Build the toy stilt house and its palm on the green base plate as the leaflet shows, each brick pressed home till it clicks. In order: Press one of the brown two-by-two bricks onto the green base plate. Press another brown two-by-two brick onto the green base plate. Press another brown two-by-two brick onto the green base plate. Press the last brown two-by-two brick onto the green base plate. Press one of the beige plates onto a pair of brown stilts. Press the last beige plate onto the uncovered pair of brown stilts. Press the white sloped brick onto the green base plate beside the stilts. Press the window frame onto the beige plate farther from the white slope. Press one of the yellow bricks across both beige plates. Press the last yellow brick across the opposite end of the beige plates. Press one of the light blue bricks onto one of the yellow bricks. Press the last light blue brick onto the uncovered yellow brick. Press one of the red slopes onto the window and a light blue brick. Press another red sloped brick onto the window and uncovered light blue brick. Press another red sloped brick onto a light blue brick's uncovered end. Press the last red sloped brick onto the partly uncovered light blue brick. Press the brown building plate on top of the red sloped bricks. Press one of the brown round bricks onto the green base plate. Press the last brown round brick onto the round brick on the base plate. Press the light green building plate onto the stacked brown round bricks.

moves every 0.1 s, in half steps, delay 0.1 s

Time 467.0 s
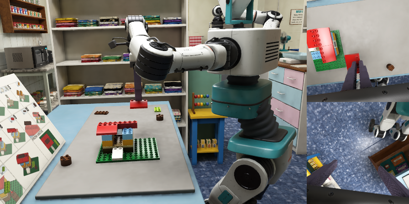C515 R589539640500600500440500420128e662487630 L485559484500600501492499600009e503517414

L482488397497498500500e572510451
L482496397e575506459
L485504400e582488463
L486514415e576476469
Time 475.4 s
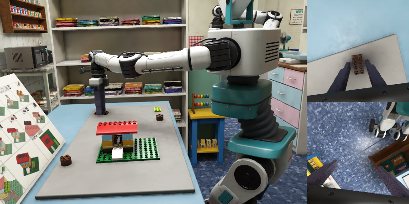C515 R589539640500600500440500420128e662487630 L433592553500600500511500599048e480529495

hold
hold
L500500500500500500460
L500500500500500500460
L500500500500500500460
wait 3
L500500500500500500467
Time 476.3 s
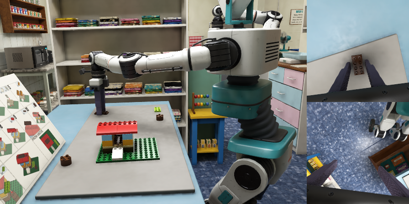C515 R589539640500600500440500420128e662487630 L433593553500600500511500599033e480529494

hold
L500498500
L500486500
L500472500
L500464500
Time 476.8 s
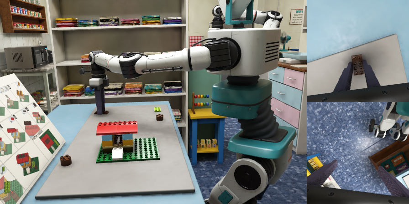C515 R589539640500600500440500420128e662487630 L433591553500600500511500599031e480529494

L500466500
L500480500
hold
hold
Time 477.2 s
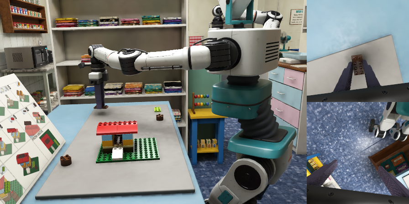C515 R589539640500600500440500420128e662487630 L433585553500600500511500599031e480526494

B500500501
B500500511
B500500527
L499500496 B500500544
R496500499 B500500555
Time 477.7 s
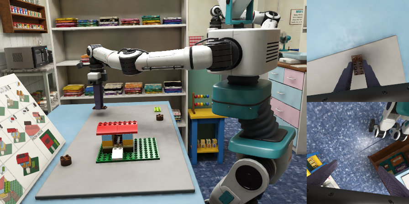C515 R584539640500600500443500418128e658487632 L432585547499600500507500600031e480526490

B500500558
B500500552
B500500539
B500500521
